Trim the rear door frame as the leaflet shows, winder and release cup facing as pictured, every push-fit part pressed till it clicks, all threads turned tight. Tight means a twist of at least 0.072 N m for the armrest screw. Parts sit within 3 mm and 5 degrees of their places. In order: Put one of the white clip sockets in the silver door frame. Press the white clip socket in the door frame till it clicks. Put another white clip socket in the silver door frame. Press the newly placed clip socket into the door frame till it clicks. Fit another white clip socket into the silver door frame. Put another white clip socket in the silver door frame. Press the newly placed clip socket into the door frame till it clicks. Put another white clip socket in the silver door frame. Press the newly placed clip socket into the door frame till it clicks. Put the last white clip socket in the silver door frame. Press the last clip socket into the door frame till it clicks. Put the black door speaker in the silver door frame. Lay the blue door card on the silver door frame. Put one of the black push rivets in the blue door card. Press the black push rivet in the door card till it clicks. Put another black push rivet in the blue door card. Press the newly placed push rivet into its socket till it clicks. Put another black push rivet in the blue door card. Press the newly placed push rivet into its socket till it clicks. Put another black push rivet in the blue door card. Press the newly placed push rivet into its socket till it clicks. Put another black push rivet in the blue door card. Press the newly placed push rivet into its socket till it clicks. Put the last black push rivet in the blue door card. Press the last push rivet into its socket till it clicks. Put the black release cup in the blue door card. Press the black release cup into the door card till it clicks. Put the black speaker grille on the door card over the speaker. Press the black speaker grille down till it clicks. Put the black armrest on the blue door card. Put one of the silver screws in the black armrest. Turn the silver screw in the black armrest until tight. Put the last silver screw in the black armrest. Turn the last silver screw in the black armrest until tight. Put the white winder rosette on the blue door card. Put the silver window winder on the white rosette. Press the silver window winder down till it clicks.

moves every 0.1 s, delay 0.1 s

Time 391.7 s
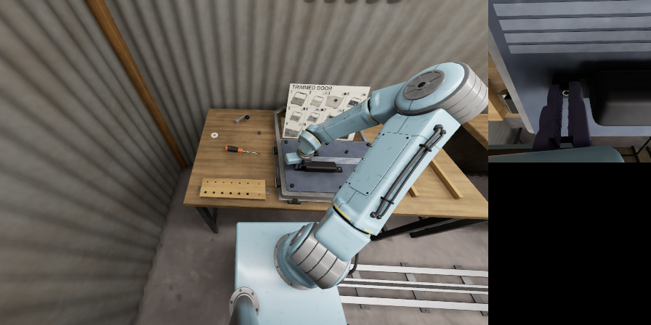C555 R563663359500600500599500517008e592545322 E500555

R500500498500540500500
R499500498500551500500
R499500498500555500500
R498500498500557500500
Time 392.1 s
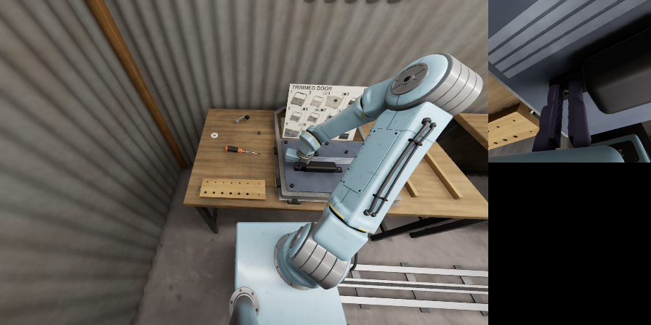C555 R563663358500600500586500449008e583541323 E500555

R498500499500558500500
R497500499500559500500
R496500500500560501500
R496500501500560500500
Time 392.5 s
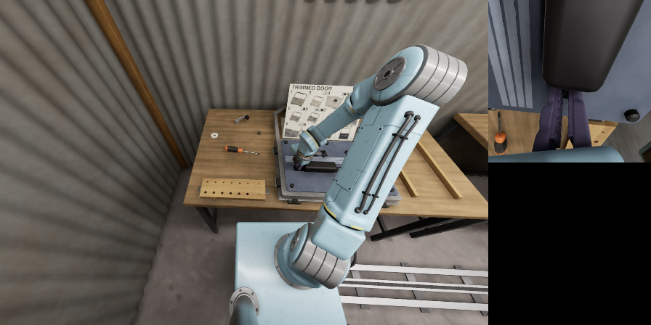C555 R563663357500600500526500403008e576539324 E500555

R496500502500560500500
R496500502500560500500
R497500503500559500500
R497500504500558500500
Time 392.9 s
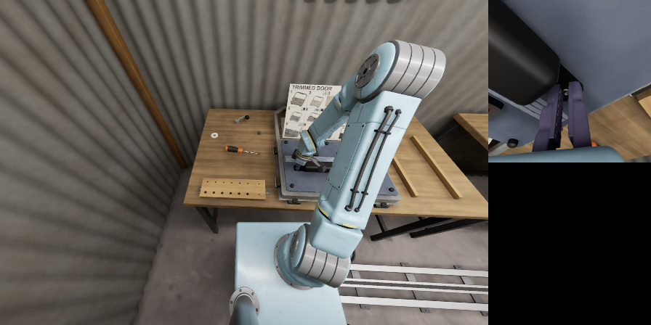C555 R562663357500600500432500426008e565537326 E500555

R498500504500560500500
R499500505500560500500
R500500505500560500500
R500500505500559500500
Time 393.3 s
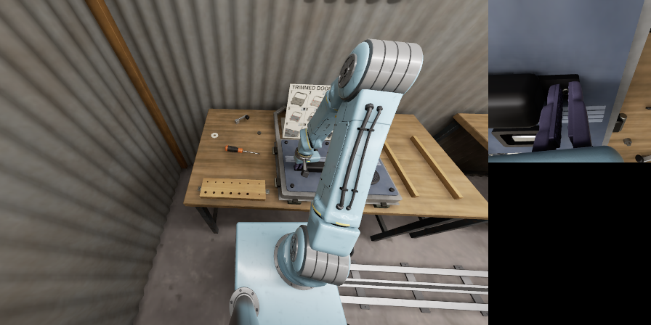C555 R561663358500600499400500507008e557537328 E500555

R501501505500560500500
R502501504501560499500
R503501504500559499500
R503501503500559500500
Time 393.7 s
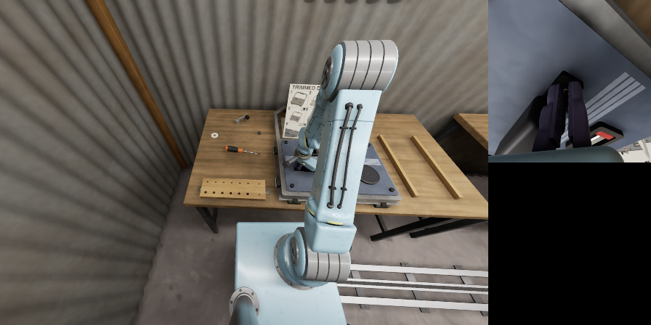C555 R561663359500600500443500582008e549538329 E500555

R504501503500560500500
R504501502500560499500
R504501501500560499500
R504501500500559499500
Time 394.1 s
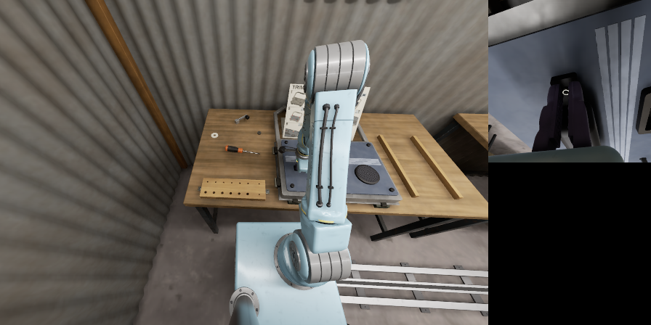C555 R562663359500600500529500596008e539540331 E500555

R504501499500559500500
R503501499500559500500
R503501498500559499500
R502501498500560499500
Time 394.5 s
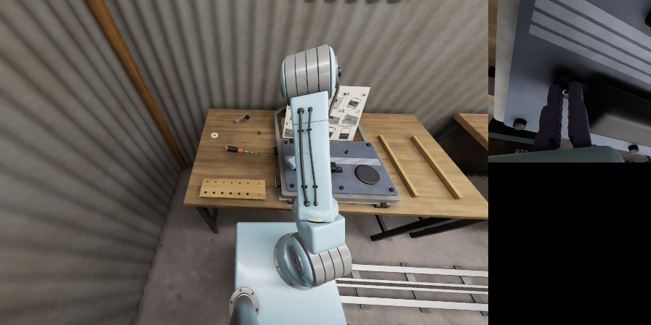C555 R563663359500600500593500537008e528544333 E500555

R502501497500560499500
R501501497500561499500
R500501497500559499500
R500501498500546499500
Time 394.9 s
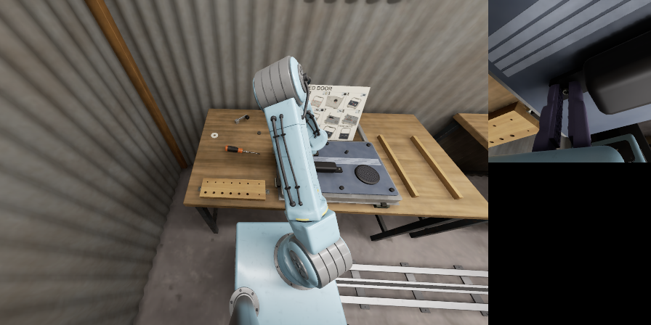C555 R563663358500600500587500451008e515551335 E500555

R500501499500523499500
hold
hold
R501501499500500500510
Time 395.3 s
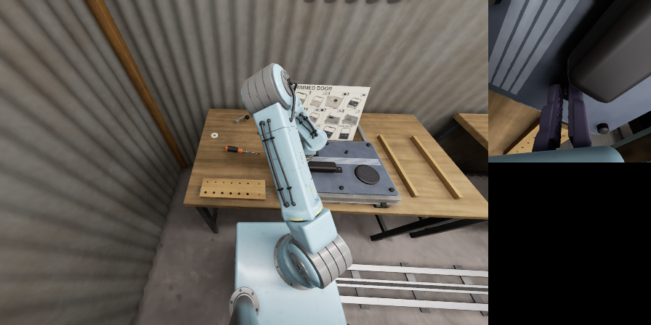C555 R563663358500600500575500434008e512553335 E500555

R501500499500496500505
R501498500500475500500
R500496502500452500500
R501495503500443500500
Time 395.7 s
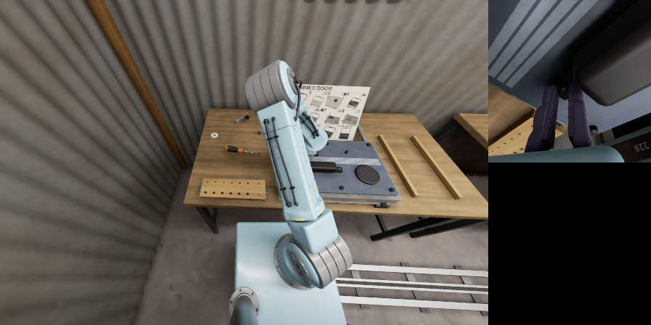C555 R563662358500600500590500456013e515551335 E500555

R500496503499442500500
R499498503499441500500
R499499503500441501500
R499500503500442501500
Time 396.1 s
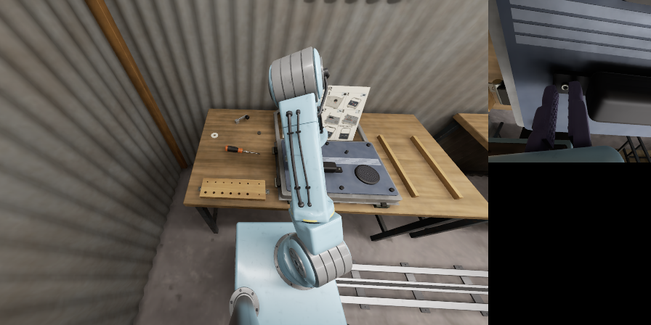C555 R563661359500600500585500552013e529542331 E500555

R498500502500441500500
R497500501500440500500
R497500501500442500500
R497500501500442500500
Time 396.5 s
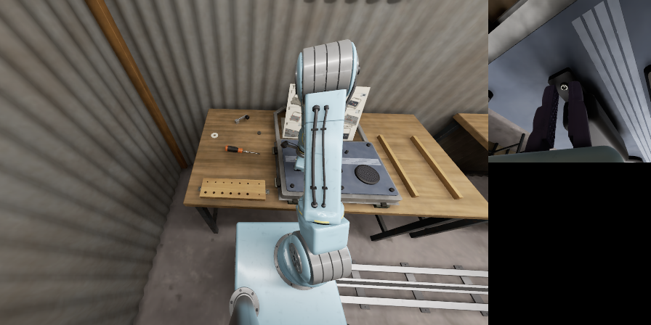C555 R562661360500600500511500599013e540538329 E500555

R497500500499442500500
R497500499499441500500
R497500498500441500500
R498500497500442500500
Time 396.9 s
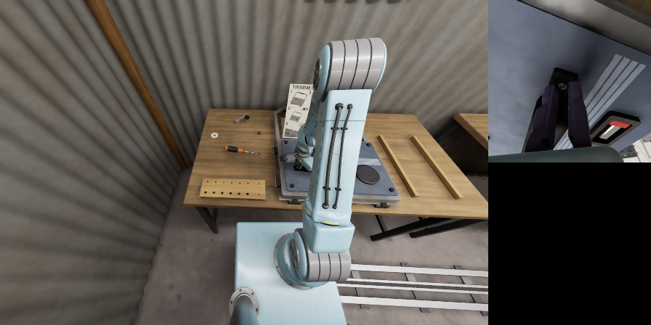C555 R561661360500600500430500571013e548537328 E500555

R499500497500441500500
R499500498500442500500
R499499498500443500500
R500499497500442500500
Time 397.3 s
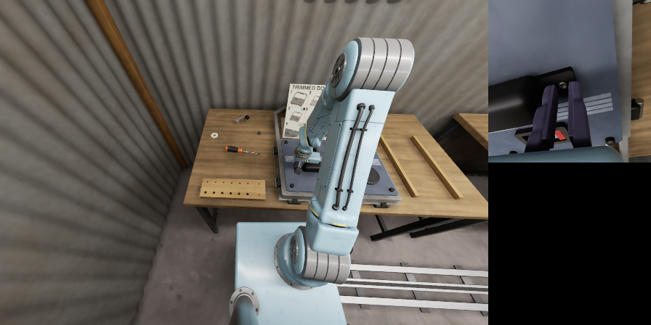C555 R560661359500600500400500490013e556536326 E500555

R501500497500441500500
R502500497500441500500
R502500498500442501500
R502500498500442501500
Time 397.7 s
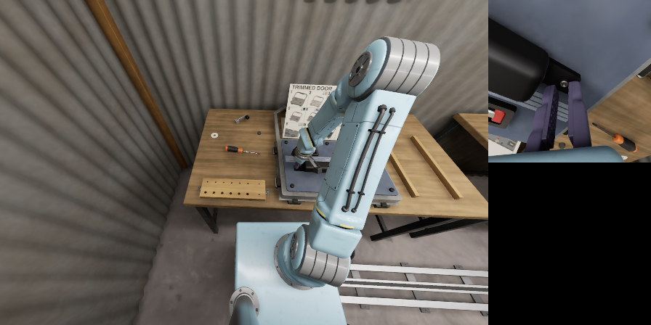C555 R561661358500600500437500423013e563536325 E500555

R503500499500441500500
R503500499501441500500
R503500500501441500500
R503500501500442500500
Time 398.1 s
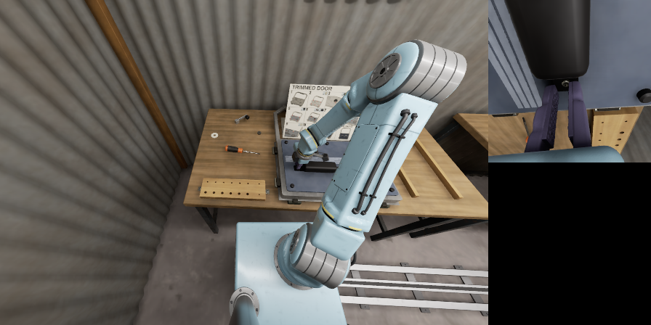C555 R562661357500600500522500402013e572537323 E500555

R502501502500443500500
R503502502500444500500
R502503502500443500500
R502504503500444500500
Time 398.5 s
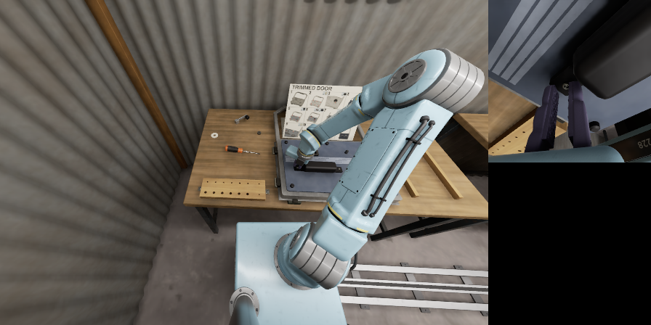C555 R563662358500600500593500463013e584541322 E500555

R502505503500445500500e526515499
R501504502500463500500e523514498
R501504501500486500500e512508500
Re503501500
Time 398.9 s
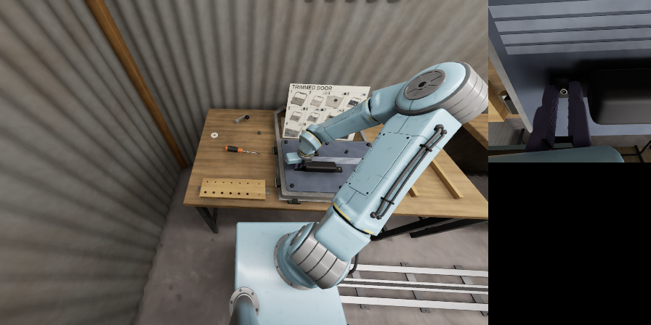C555 R564663359500600500598500518013e592545322 E500555

hold
R500500500500500501487
R499500500
R499500500
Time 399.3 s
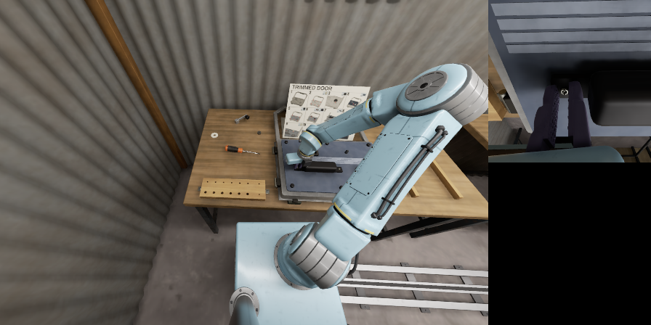C555 R563663359499600500598500518009e593546322 E500555

hold
R500500500500502499500
R500500500500519500500e483492504
R500500499500540500500
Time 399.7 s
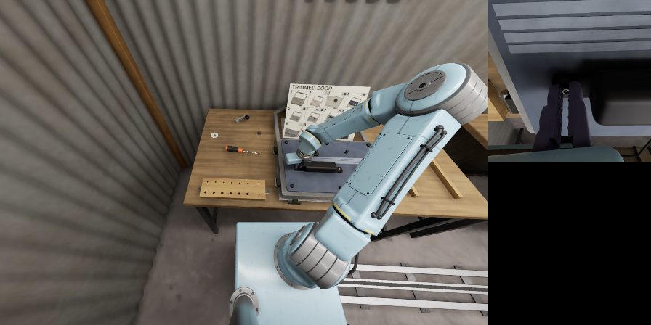C555 R563663359500600500600500506008e590544322 E500555

R499500499499551500500
R499500499499555500500
R498500499500555500500
R498500499500558500500
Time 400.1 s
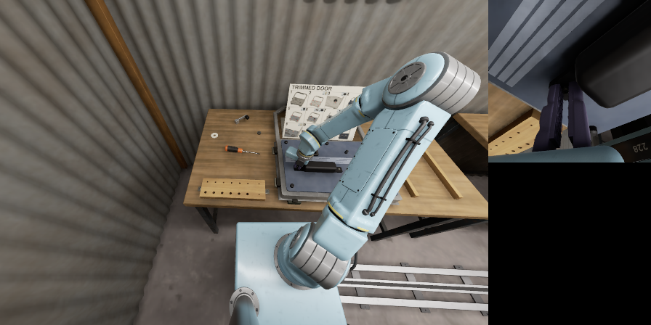C555 R563663358500600500573500432008e581541324 E500555

R498500500500559500500
R497500500500559500500
R497500501500559499500
R497500502500559500500
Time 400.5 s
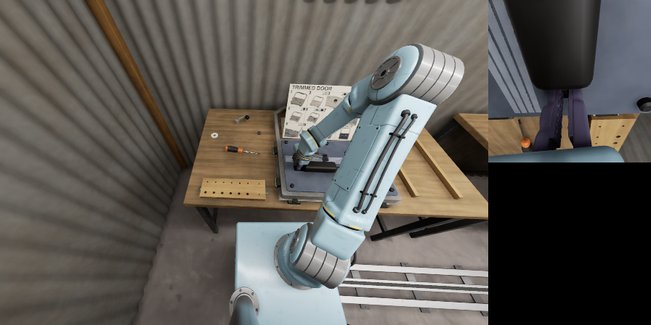C555 R563663357500600500504500400008e574539325 E500555

R497500502500559500500
R497500503500558500500
R498500504500558500500
R498500504500559500500
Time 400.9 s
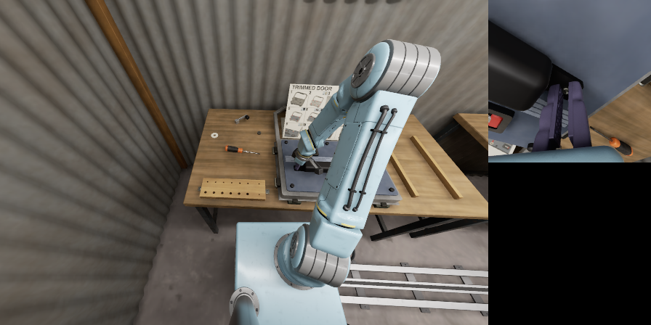C555 R562663358500600500418500443008e563537327 E500555

R499500504500559500500
R500500505500559500500
R501500505500558500500
R501501504500559500500
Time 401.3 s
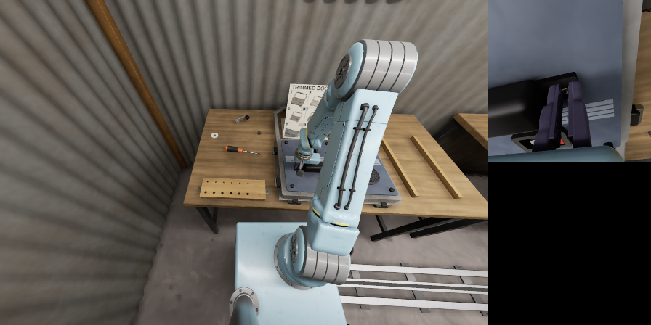C555 R561663358500600500404500529008e555537328 E500555

R502501504500558500500
R502501504500560500500
R503501503500560499500
R503501502500559499500
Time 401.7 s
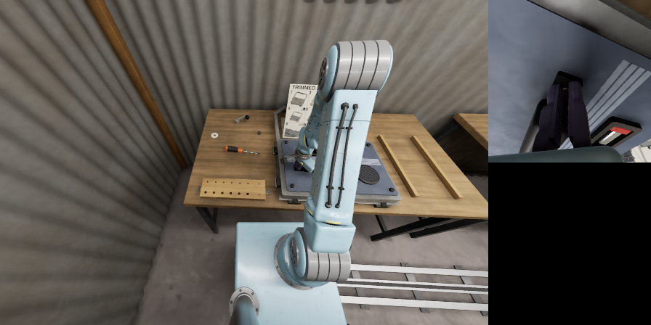C555 R561663359500600500453500588008e549538329 E500555

R504501502500559500500
R504501501500559500500
R503501500500558499500
R503501500500559499500
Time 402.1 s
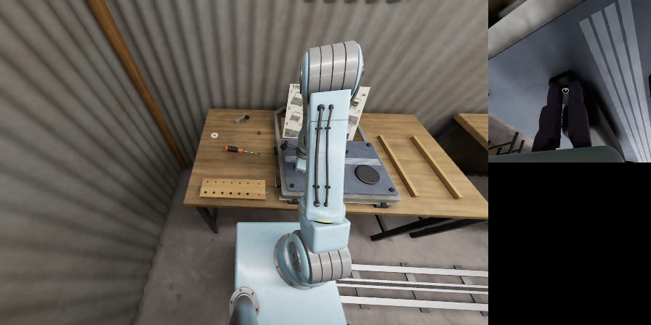C555 R563663359500600499549501587008e536541331 E500555

R502501500501558499500
R501501499501559499500
R501501499501559500500
R501501499501559500500
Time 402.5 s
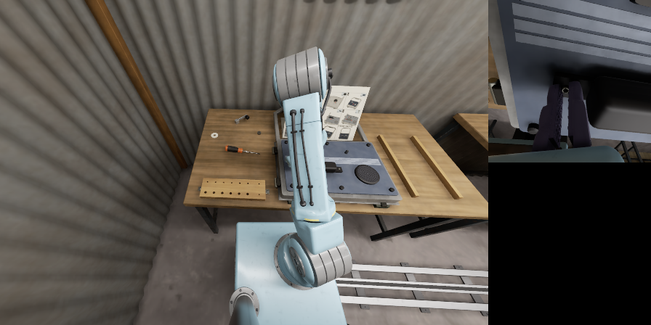C555 R563663359500600500596500527008e528544333 E500555

R501501499500559499500
R500501499500559499500
R500501498500559499500
R499501498500559500500
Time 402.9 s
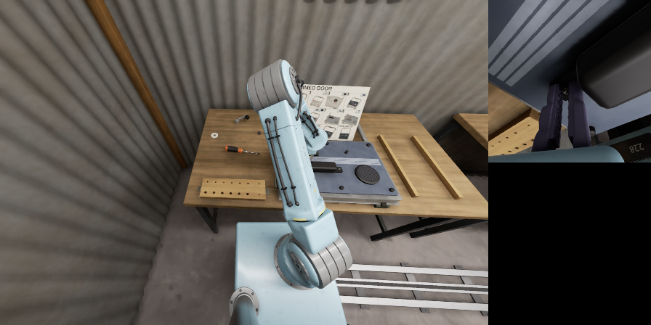C555 R563663358500600500575500434008e512553335 E500555

R498501499500546500500
R499501500500521499500
hold
R499501500500501500500
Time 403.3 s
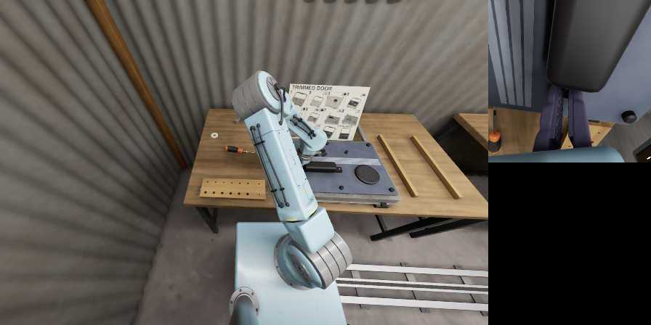C555 R563663358500600500541500409007e506557336 E500555

hold
hold
R499501500500499500507
hold
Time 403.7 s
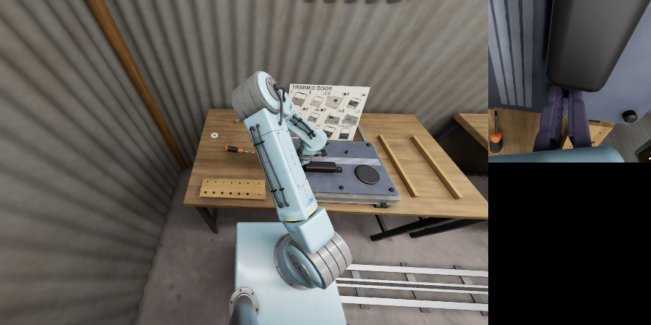C555 R563663358500600500540500409007e506557336 E500555

R500499499500499500510
R500494499500500501506
R497484502500498500500
R492473506500495499500
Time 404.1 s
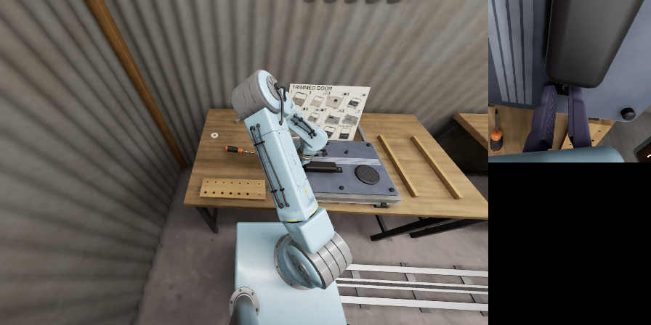C555 R563661358500600500541500409014e506556335 E500555

R479478515501489498521
R464492529502481496500
R452504538503475494535
R446509542504472494500
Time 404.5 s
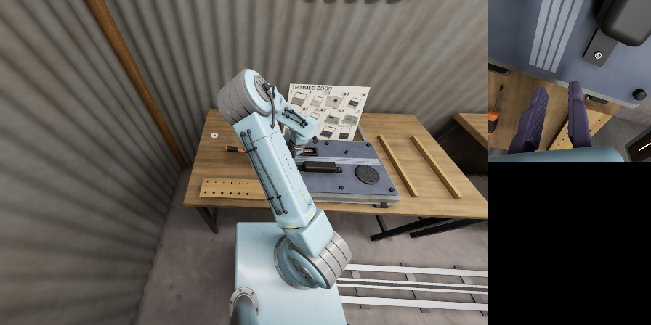C555 R548655369505600504564500423038e496554326 E500555

R446509541505472495500
R446510542506471496500
R444510543507471497500
R445510542507471497500
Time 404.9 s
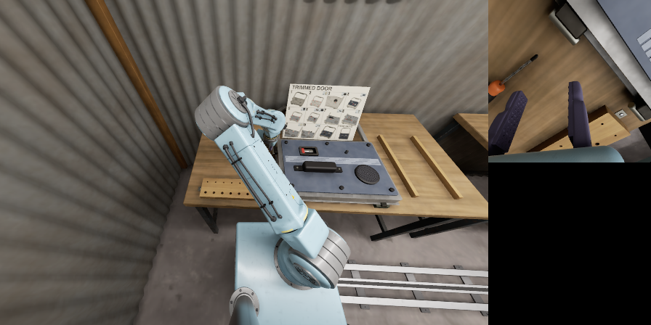C555 R523659387508598516590500457050e485560322 E500555

R446510542507472498500
R445510542508472499500
R445509542508471499500
R443509543508470500500
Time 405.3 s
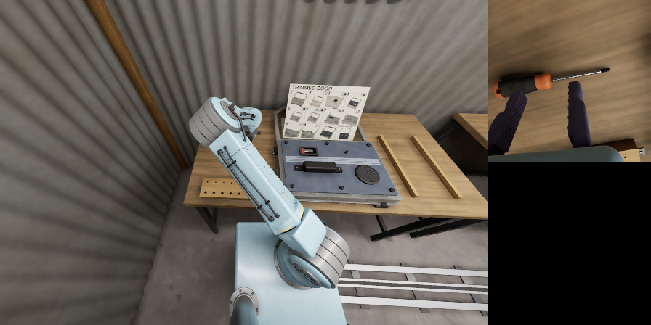C555 R498663404501596528600500499050e481568325 E500555

R443510543508471501500
R444509542507472502500
R446509540507472503500
R448509539507473504500
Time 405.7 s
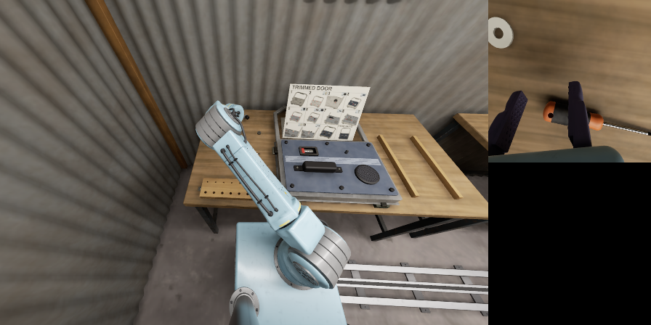C555 R473667421485592535591500541050e483579333 E500555

R454508535506476504500
R460509530505479504500
R471509523503484503500
R485508513502491502500
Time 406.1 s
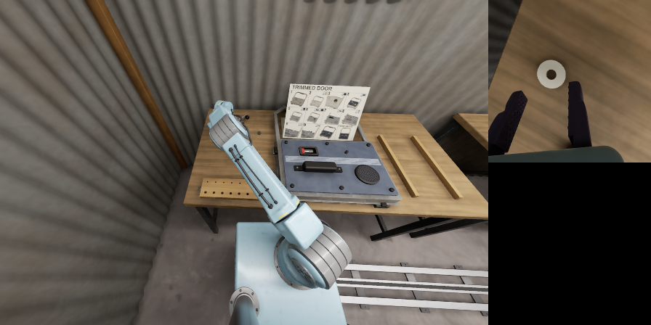C555 R454671433469589534574500567050e488595343 E500555

R495506506
R499504502
hold
hold
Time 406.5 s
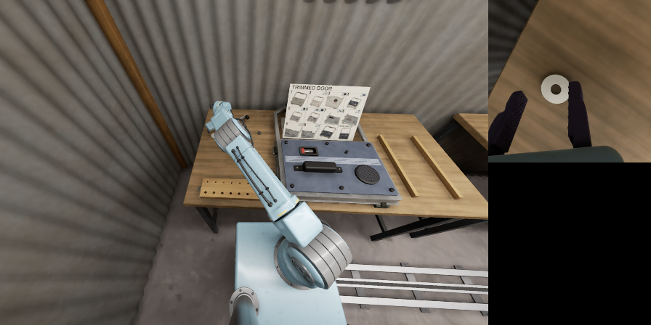C555 R453672435468588534572500569050e489598344 E500555

hold
R501506499
R501513498500499500500
R501519498
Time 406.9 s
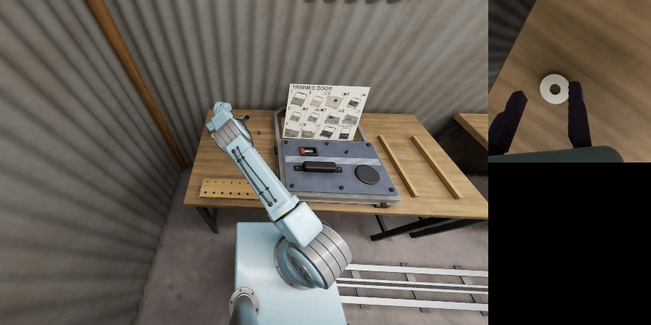C555 R453675434467588534572500570050e489599344 E500555

R501521499
R500517499
R500511499
R500505500
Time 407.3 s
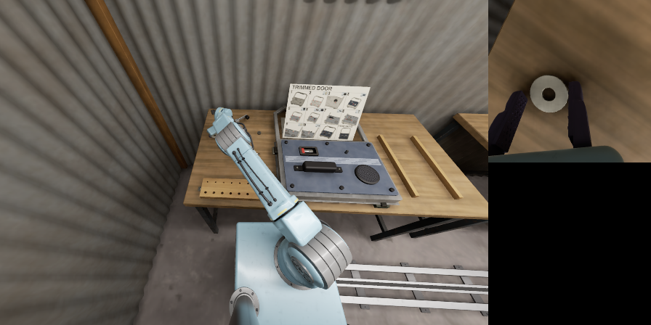C555 R453682434467588534572500570050e489603345 E500555

R500502500
R500501500500500500460
R500501500500500500460
R500501500500500500460
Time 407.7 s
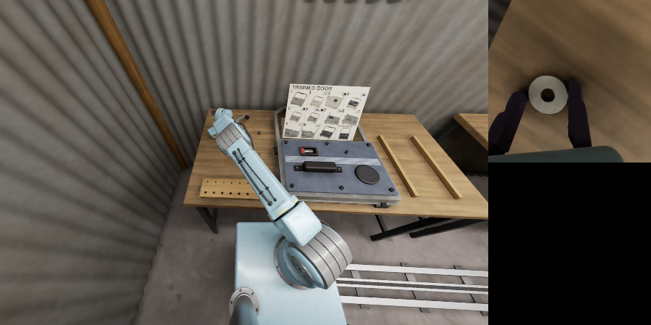C555 R453682434467588534572500570042e489603346 E500555

R500501500500500500460
hold
hold
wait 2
R500492500
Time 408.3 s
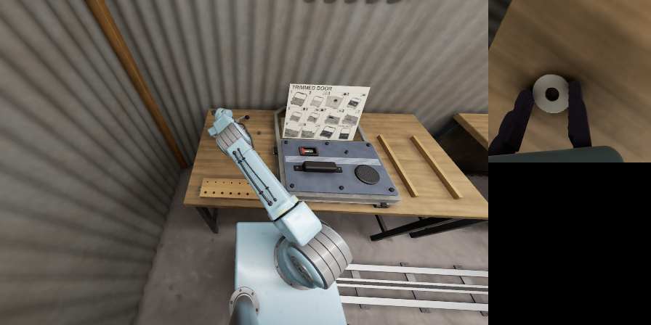C555 R453682434467588534572500570041e489603346 E500555

R502481499
R509467497
R519458494
R532452490500499500500
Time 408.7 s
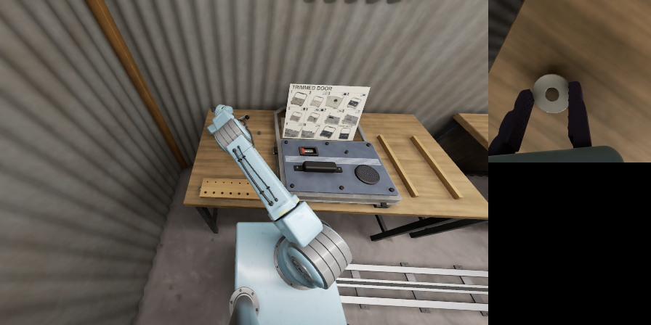C555 R456672433467588534571500570041e490591343 E500555

R542452486
R546459484499498500500
R549465483499498499500
R555474482499498499500
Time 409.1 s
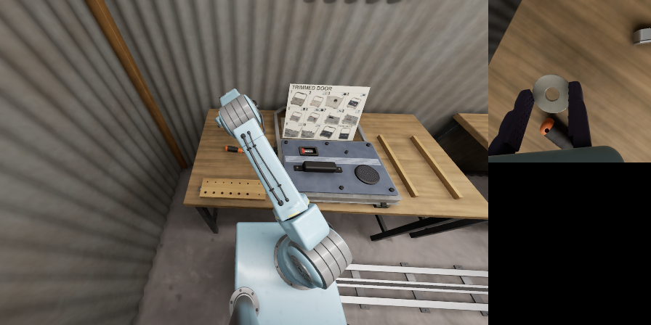C555 R474653427466588533570500572041e500566339 E500555

R558485481499497500500
R563493480500497500500
R565498479500497500500
R564500478499497500500
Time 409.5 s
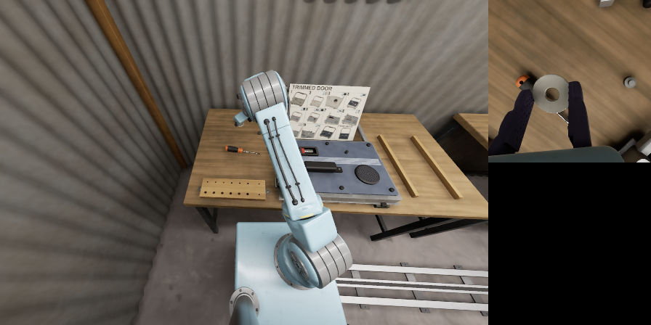C555 R497647421465588532567500574041e513555338 E500555

R565501478499497500500
R566500478500497500500
R566500478500497500500
R565501478499497500500
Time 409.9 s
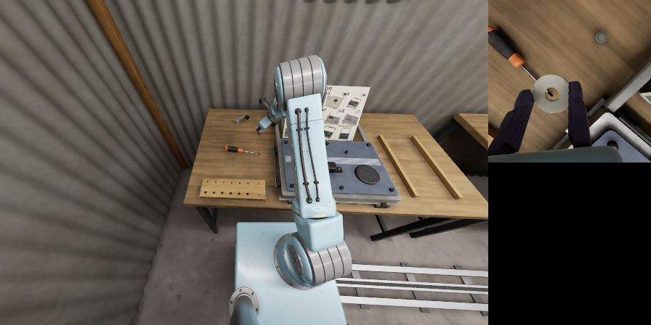C555 R528647411464588530563500577041e536546337 E500555

R564501478499497500500
R565501478500497500500
R563500479500497500500
R565500478499497500500
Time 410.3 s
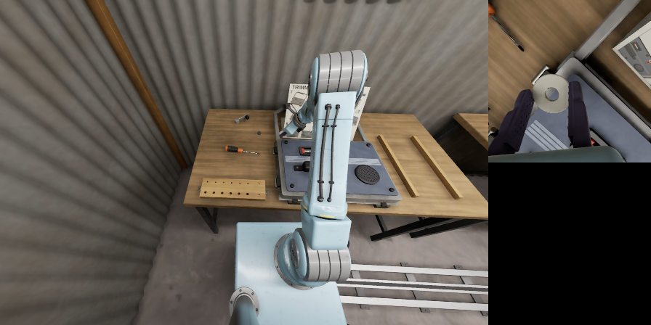C555 R557647402462588528560500580041e554544336 E500555

R563500479499497500500
R564501478500497500500
R563501479500497500500
R561502480500497500500
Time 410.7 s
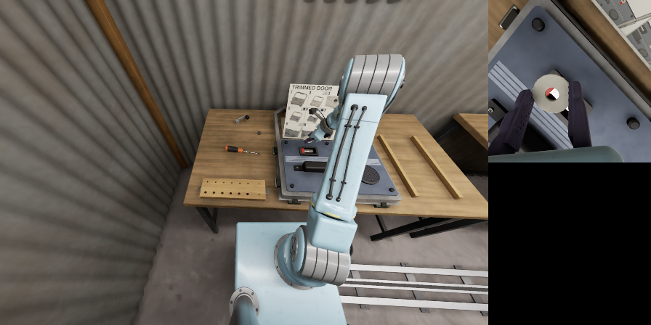C555 R582647394461588526556500583041e566546335 E500555

R560505480500498500500
R558507480500498500500
R554509481500498500500
R545511485
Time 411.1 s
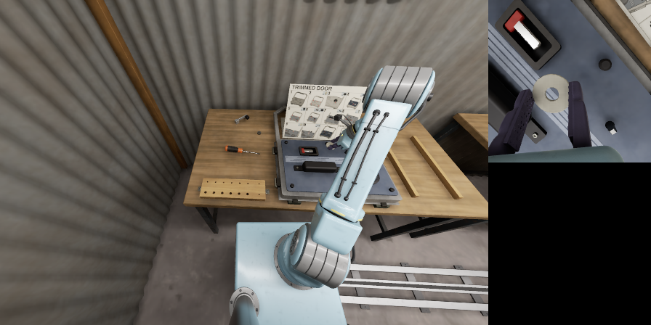C555 R608649386460588525553500585041e583551333 E500555

R534513488500499500500
R520514493
R508512498
R502507500
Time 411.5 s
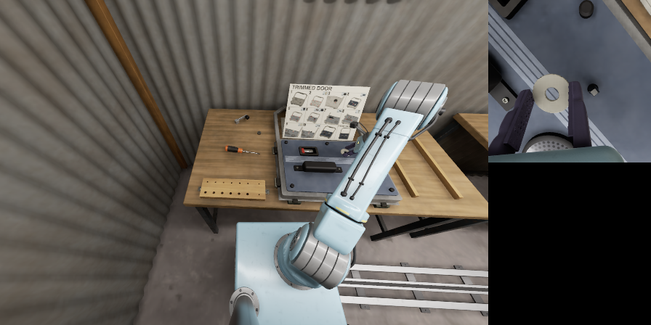C555 R624655382459588524551500586041e594558333 E500555

hold
hold
hold
R504501504
